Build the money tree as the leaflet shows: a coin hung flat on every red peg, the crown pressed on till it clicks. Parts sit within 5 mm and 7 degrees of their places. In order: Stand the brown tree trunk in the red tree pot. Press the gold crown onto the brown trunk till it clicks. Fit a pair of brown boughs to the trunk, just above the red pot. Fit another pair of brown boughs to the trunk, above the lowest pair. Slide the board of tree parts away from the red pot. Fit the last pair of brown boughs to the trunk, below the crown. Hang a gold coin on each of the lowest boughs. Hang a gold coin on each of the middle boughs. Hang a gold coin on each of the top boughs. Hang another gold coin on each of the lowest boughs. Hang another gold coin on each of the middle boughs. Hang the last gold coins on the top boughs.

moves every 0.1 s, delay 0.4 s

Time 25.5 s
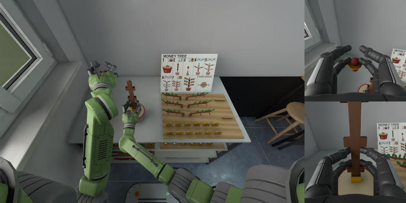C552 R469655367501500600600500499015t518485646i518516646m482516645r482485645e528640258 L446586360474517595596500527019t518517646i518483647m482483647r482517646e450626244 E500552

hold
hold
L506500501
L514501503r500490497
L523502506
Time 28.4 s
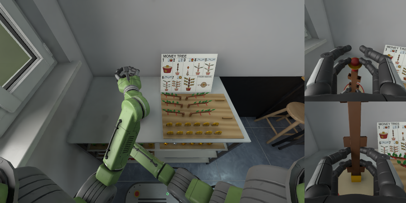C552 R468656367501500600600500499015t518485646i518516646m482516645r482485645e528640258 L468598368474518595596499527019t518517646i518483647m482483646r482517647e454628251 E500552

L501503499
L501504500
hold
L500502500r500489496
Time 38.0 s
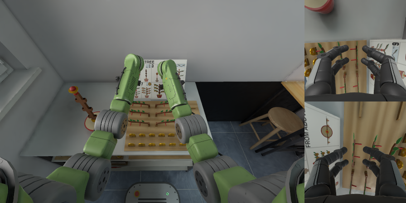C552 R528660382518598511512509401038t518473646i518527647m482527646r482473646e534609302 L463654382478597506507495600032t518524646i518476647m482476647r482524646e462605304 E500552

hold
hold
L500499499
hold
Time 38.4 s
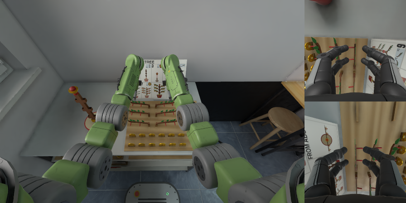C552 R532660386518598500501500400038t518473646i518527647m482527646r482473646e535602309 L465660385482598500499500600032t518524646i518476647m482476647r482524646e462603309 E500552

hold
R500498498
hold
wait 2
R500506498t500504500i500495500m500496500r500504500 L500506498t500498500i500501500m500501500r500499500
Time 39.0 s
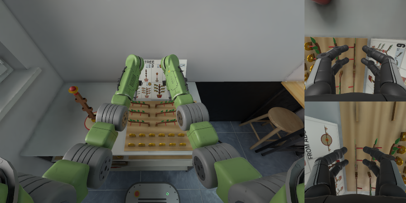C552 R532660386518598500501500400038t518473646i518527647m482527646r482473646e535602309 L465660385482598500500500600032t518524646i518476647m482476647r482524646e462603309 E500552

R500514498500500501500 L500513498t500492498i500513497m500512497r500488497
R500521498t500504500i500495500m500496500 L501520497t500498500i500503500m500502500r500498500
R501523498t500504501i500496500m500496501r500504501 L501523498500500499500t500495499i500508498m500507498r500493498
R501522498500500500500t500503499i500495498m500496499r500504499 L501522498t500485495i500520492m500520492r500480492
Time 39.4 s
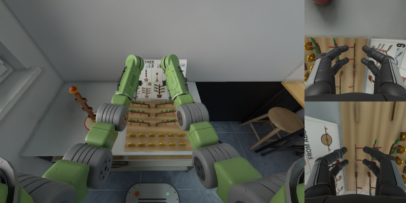C552 R532660386518598500501500400037t518473646i518527647m482527646r482474646e535602309 L465660386482598500500499600032t518524646i518476647m482476647r482524646e462603309 E500552

R500519498t500513496i500481493m500481494r500518494 L500518498500499500500t500499500i500503500m500503500r500497500
R500516498t500503499i500497499m500496499r500503499 L500517497t500506502i500492503m500493503r500508503
R500516498t500508498i500490497m500489497r500511497 L499516498
R500514498t500493502i500510504m500508503r500492503 L500514499i500492502
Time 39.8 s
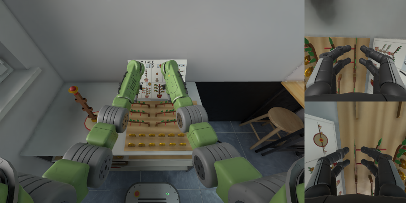C552 R532669385517598500501500400026t518479647i518521647m482522647r482478646e535606309 L466669385483598500499500600018t518518645i518484645m482483645r482516645e462606309 E500552

R500512498t500494502 L500512499m500497501
R500507498i500509503 L500507498
Rm500504501
hold
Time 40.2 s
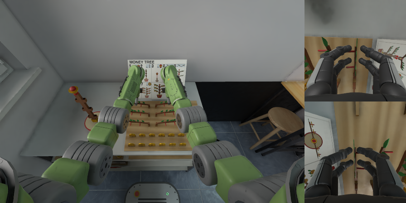C552 R532676385517598500500500400009t518486645i518512643m482512644r482487644e535608309 L466676385482598499499501600020t518519646i518483646m482483646r482517646e462608309 E500552

hold
hold
hold
L500498498
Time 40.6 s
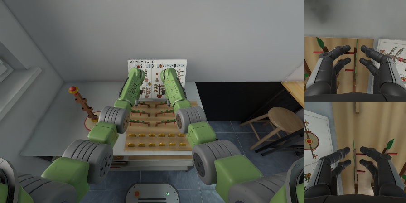C552 R532680385517598500500500400023t518480646i518519647m482519646r482481646e535609309 L466680385482598499499500600024t518520646i518480647m482480647r482520646e462609309 E500552

hold
hold
hold
Rt500505500i500495500m500495500r500504500 Lt500495500i500505500m500505500r500496500
hold
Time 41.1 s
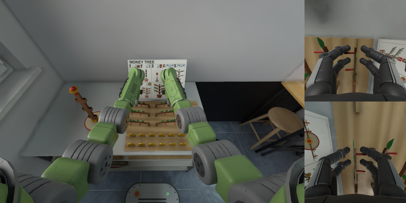C552 R532680385517598500501500400023t518480646i518520647m482520646r482480646e535609309 L466679385482598500499500600024t518520646i518480647m482480647r482520646e462609309 E500552

Rt500505500i500495500m500495500 Lt500495500i500505500m500506500r500496500
Rt500505500i500495500m500495500r500504500 Lt500495500i500505500m500506500r500496500
Rt500505500i500495500m500495500r500504501 Lt500496500i500505500m500506500r500496500
Rt500505500i500495500m500495500 Lt500495500i500505500m500506500r500496500
Rt500505500i500495500m500495500r500505500 Lt500495500i500505500m500506500r500496500
Rt500505500i500495500m500495500r500506500 Lt500495500i500505500m500506500r500496500
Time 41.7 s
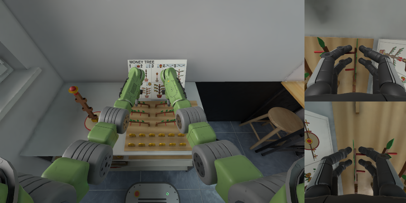C552 R532680385517598500501500400015t518485646i518516647m482516647r482483646e535609309 L466679385482598500499500600016t518516646i518484647m482484647r482517646e462609309 E500552

Rt500499500i500499500m500499500r500506500 Lt500501500i500503500m500501499r500495500
Rt500499499i500500499m500500499r500503500 Li500500499r500495500
Rt500514494i500481491m500482491r500517492 Lt500491496i500511495m500513494r500492496
Rt500526486i500465479m500466479r500532479 Lt500479490i500527485m500530484r500475486
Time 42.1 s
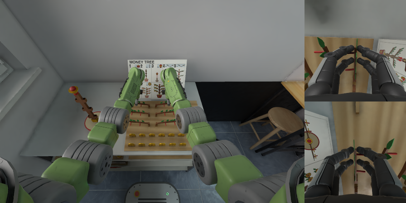C552 R532680385517598500501500400004t519491647i518510647m482510647r482488647e535609309 L466679385482598500499500600004t518510647i518490647m482491647r482512646e462609309 E500552

Rt500532479i500456467m500457467r500542467 Lt500470483i500540472m500542471r500462473
Rm500458468r500541468 Lt500468480i500542468m500544467r500459470
R500496499t500530480i500458468r500540469 L500496499r500460470
R500491499m500459469 L500491499t500469480
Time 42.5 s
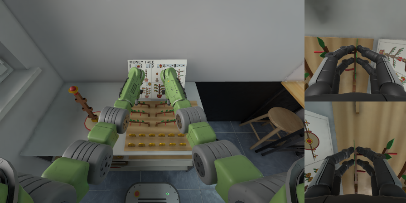C552 R532680385517599500501500400001t519492646i518509647m482509646r482492647e535609309 L466679385482598500499500600001t518509647i518492647m482492647r482509647e462609309 E500552

R500487499 L499487498
R500487498 L499487498
R500485498 L500485498
R500480498 L500480499
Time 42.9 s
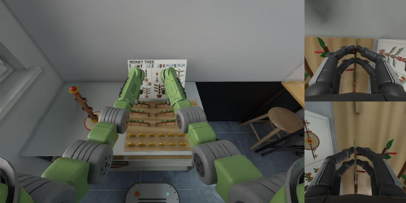C552 R532679385517598500501500400000t519493646i518508646m482508646r482493646e535609309 L466679385482598499499500600000t518508646i518493646m482493647r482508646e462609309 E500552

R500471499 L500472498
R500462498 L499462498
R500457498 L500456498
R500458498 L500457498
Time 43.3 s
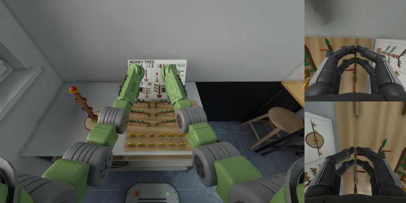C552 R532673385517599500501500400000t519493646i518508646m482508646r482493646e535608309 L466673385482598500499500600000t518508646i518493646m482494646r482509646e462608309 E500552

R501465498 L500466498
R501475499 L500476499
R500486499 L500486499
R500494499
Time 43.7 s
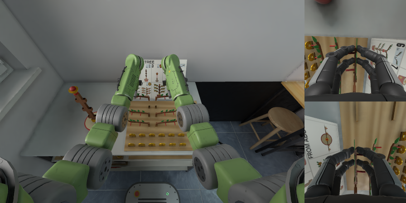C552 R532660385517599501501501400000t519493646i518508646m482508646r482493646e535603309 L466659385483598500499500600000t518508646i518493646m482494646r482509646e462603308 E500552

hold
hold
Rr500539471 L499498498
B498503500
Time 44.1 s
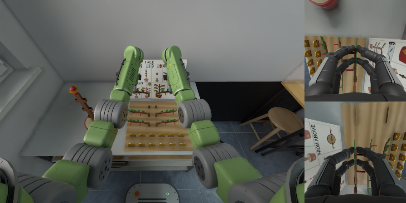C552 R532649386517599500501500400000t519493646i518508646m482508646r482493646e535598310 L466648385483598500499500600000t518508646i518493646m482494646r482509646e462598309 E500552

B494513500
L499499498 B487527501
B481539501
B476548502
B474553502
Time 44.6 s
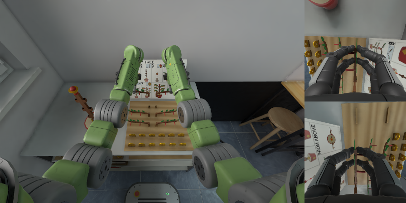C552 R532649385517599500501500400000t519493646i518508646m482508646r482493646e535597309 L465648385482598500499500600000t518508646i518493646m482494646r482509646e462597309 E500552

B474552502
B478546501
B482536501
B488524501
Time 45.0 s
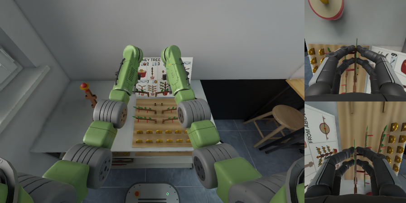C553 R531648385517599500501500400000t519493646i518508646m482508646r482493646e533597308 L464648384482598500499500600000t518508646i518493646m482494646r482509646e460597308 E500552

hold
hold
hold
hold
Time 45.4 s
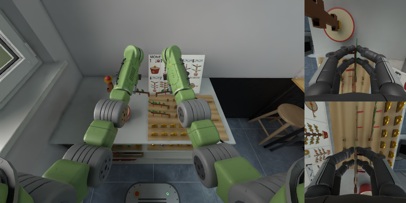C552 R533648386518598500501500400000t519493646i518508646m482508646r482493646e538597311 L467648386483599500499500600000t518508646i518493646m482494646r482509646e465597311 E500552

R497498497500500500500
hold
hold
Lt500469479r500461471
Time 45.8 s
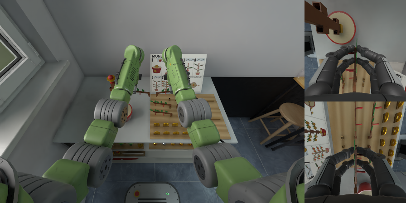C552 R533649386517598500501500400000t519493646i518508646m482508646r482493646e536597310 L466648385482598500499500600000t518508646i518493646m482494646r482509646e463597310 E500552

hold
hold
R498499497 L494497501
R495498495 L485493504
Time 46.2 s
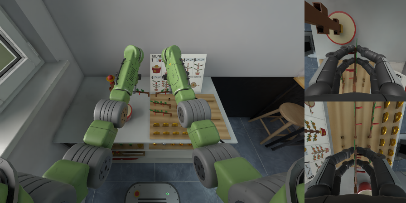C552 R532648385517598500501500400000t519493646i518508646m482508646r482493646e536597310 L466648385483598500499500600000t518508646i518493646m482494646r482509646e463597310 E500552

R491498493 L474489507500501500500
R487498491 L464487510
R483499489 L453485512499501501500
R481498487 L446483512499501502500
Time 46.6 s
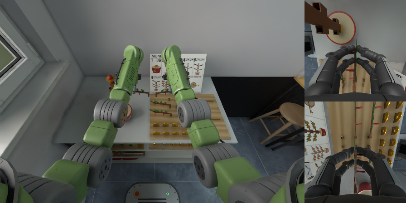C552 R532649385517599500500500400000t519493646i518508646m482508646r482493646e535597309 L464648385482598499499500600000t519508646i518493646m482494646r482509646e461597310 E500552

R477498484 L441484508500501503500
R474498482499500499500 L438487502500500505500
R471498479t500530479i500457467r500539472 L439492490500500507500
R469497476 L442497478501500508500
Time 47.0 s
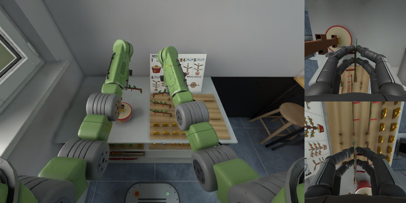C552 R527648382517599500501500400000t519493646i518508646m482508646r482493646e533598307 L450643390482598499500501600000t519508646i518493646m482494646r482509646e455592314 E500552

R468497473 L449505464501499508500
R467496471 L459509453501499507500
R465497469 L472512444500499505500
R463497469499500500500 L485513440500499502500
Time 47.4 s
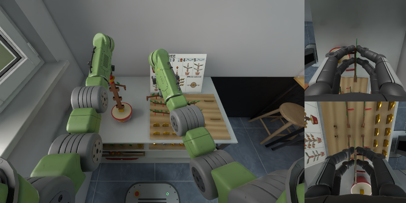C552 R516648375518598499501499400000t519493646i518508646m482508646r482493646e528600302 L424638391476597498500502600000t519508646i518493646m482494646r482509646e444587315 E500552

R461497474 L501511445499499496500
R461497483e480488498 L514508458498499490500e501508480
R467498500499500500500e479486510 L521505485498499490500e501498494
R476500517e481487520 L522503510498499493500e501490511
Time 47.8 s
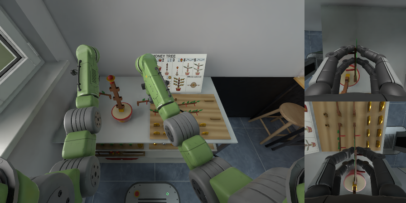C552 R501647364518598500501500400000t519494646i518508646m482508646r482493646e523601295 L406641374467595500499500600000t519508646i518493646m482494646r482509646e439600299 E500552

R485501521 L518501519
R492499516 L512499516
R498498507 L508498507
hold
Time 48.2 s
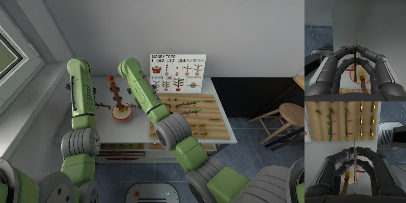C552 R486646357519598499501499400000t519494646i518508646m482508646r482493646e514598295 L408645358475597499499500600000t519508646i518493646m482494646r482509646e440607287 E500552

hold
R501498498 Lm500543466r500461472
R501500500
R500501503 L501501502500501500500
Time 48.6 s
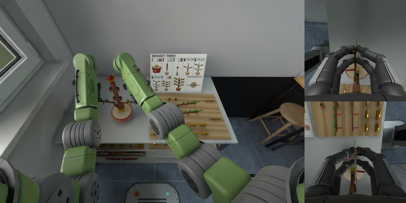C553 R480646364519598498501497400000t519494646i518508646m482508646r482493646e510594300 L414645364479598497498502600000t519508646i518493646m482494646r482509646e441603291 E500552

R500500504 L502501503500502500500
R499500504500499500500 L503500504500502500500
R499500503 L503499503
R499500503 L503499503500502500500
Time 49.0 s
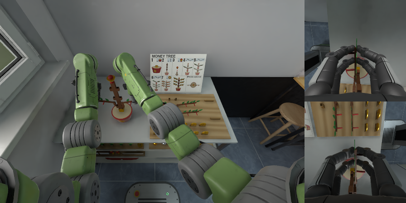C552 R480646364519598498501498400000t519494646i518508646m482508646r482493646e510594301 L414645364480598498498502600000t519508646i518493646m482494646r482509646e440603292 E500552

R500500503 L503500503
R500501503 L503501503
R500502502 L503502502500501500500
R500504500 L502504500
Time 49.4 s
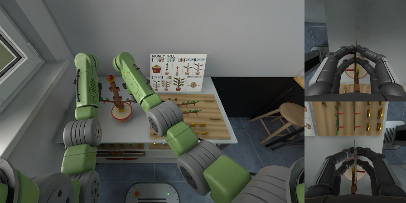C552 R479646366519598498501498400000t519494646i518508646m482508646r482493646e509593302 L415646365480598498500502600000t519508646i518493646m482494646r482509646e441603293 E500552

R501504499 L501504499
R501504498 L501504499
R502505498 L501504499
R502505498r500538473 L501505498
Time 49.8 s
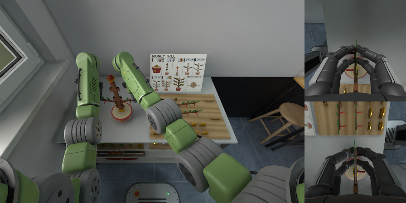C552 R479647368519598498501498400000t519494646i518508646m482508646r482493646e508592304 L416646367480598498502503600000t519508646i518493646m482494646r482509646e441603294 E500552

R501506498 L501506498
R501499499 L501499499
Lr500461473
hold
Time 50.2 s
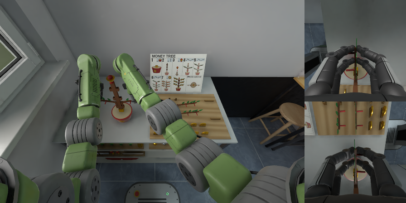C552 R478649368519598498501498400000t519494646i518508646m482508646r482493646e508593304 L416648368480598498503503600000t519508646i518493646m482494646r482509646e441604295 E500552

R500499498
hold
hold
hold
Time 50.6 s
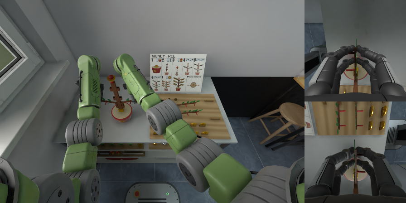C552 R478649368518598498502498400000t519494646i518508646m482508646r482493646e508594304 L416649368480598498503503600000t519508646i518493646m482494646r482509646e441605294 E500552

hold
R501501498499500500500 L500501499
R501504498 L500503499500500501500
R502505498 L501503499
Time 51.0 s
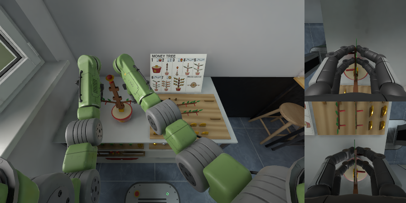C552 R478650368519598498502498400000t519494646i518508646m482508646r482493646e508594304 L416649367480598498503503600000t519508646i518493646m482494646r482509646e441605294 E500552

R502504498499500501500 L501503499
R502502498 L501502499
R502500498500500500500 L501500499
hold
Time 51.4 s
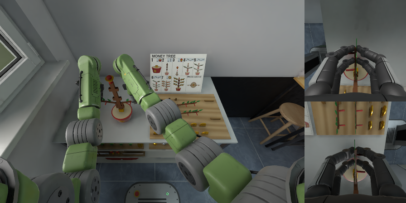C552 R478650368519598497502497400000t519494646i518508646m482508646r482493646e508593304 L416650368479598498503503600000t519508646i518493646m482494646r482509646e441605294 E500552

hold
L501499499500500501500
hold
hold
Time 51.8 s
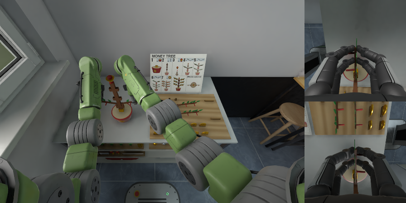C552 R479652368518598496502496400000t519494646i518508646m482508646r482493646e508594304 L416651368479598498503503600000t519508646i518493646m482494646r482509646e441606294 E500552

R503499498i500457466m500459470r500538474
hold
hold
L500498498
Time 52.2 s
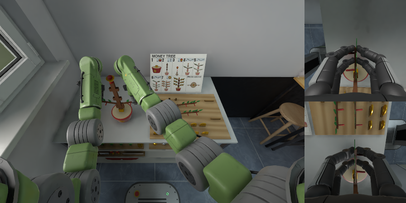C552 R479652368519598497502496400000t519494646i518508646m482508646r482493646e508594304 L416651368478598498503503600000t519508646i518493646m482494646r482509646e441606294 E500552

hold
Rt499528482i500460470m500462474r500535477 Lt500472482i500539471m500540470r500464476
Rt500513494i500479490m500481491r500517492 Lt500487494i500520490m500520490r500482492
Rt501500500i500499500m500499500r500500501 Lt500501500i500500501m500501500r500499500
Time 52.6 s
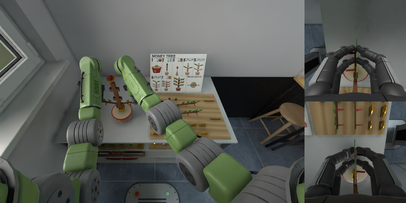C552 R479652368518598496502496400000t519494646i518508646m482507646r482492646e509594304 L416651368479598498503503600000t519508646i518493646m482494646r482509646e441606294 E500552

Rt500499500i500501500m500501500r500499500 Li500499500m500499500r500501500
Rt500499499i500501499m500501499r500499499 Lt500501499i500499499m500499499r500501499
Rt500499499i500501499m500501499r500499499 Lt500501499i500499499m500499499r500501499
Rt500497499i500503499m500503499r500497499 L501499499t500503499i500497499m500497499r500503499
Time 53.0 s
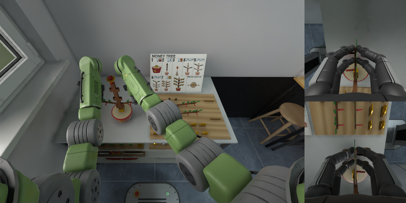C552 R479652368518598496502496400000t518493646i518509646m482508646r482492646e509594304 L416651368479598498503503600000t519508646i518493646m482494647r482509646e441606294 E500552

Rt500490500i500510500m500510500r500490500 Lt500510500i500489500m500488500r500510500
Ri500509500 Li500490500
Rm500507501 Lt500505501m500492500r500505501
Ri500502500r500498500
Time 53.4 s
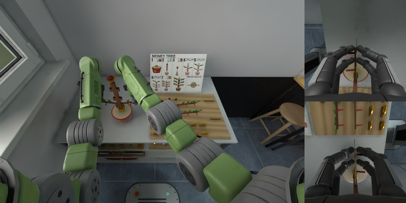C552 R479652368519598496502496400005t519490646i518511647m482510646r482489646e509594304 L416651368478598498503503600005t519511646i518490647m482491647r482512646e441606294 E500552

hold
hold
hold
hold
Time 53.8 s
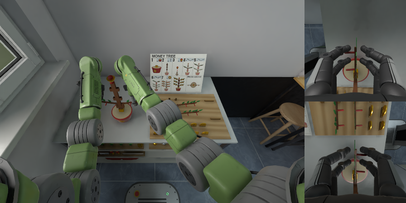C552 R479652368519598496502496400023t519481646i518520646m482519646r482480646e509594304 L416651368478598498503503600023t519520646i518481646m482480647r482520646e441606294 E500552

L502499499
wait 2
R501491498 L501491498
R501483498 L501482498
R502474498 L501474498501500500500
R504469499 L503470495502499500500
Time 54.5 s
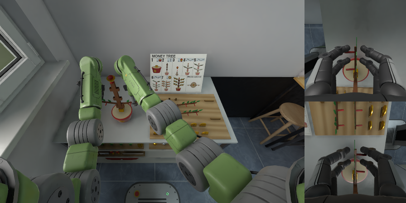C552 R479652368519598496502496400024t519480646i518520646m482520646r482480646e509594304 L416651368478598498503503600024t519520647i518480646m482480646r482520647e441606294 E500552

R513469499 L510472483506496499500
R525475499501500501500 L518480470510494498500
R536486499 L528490458511493499500
R542495499501501501500 L537498452511492500500
